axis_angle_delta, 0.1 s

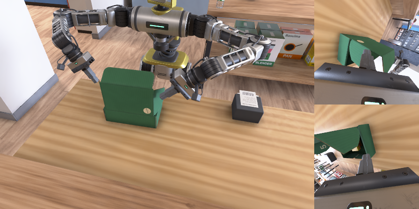R 444 -190 165, -1 54 -84, 3 -84 -54, 0. L 495 149 199, 18 -75 -64, 15 -62 77, 0. Base. Camera 1070 308 711, -69 -22 -68, -31 95 0

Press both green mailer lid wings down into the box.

right position: 3.9 -0.2 1.6; rotation: 0.99 0.03 -0.12 8.4
left position: 0.0 0.0 -0.1
base: 0.0 0.0 0.0
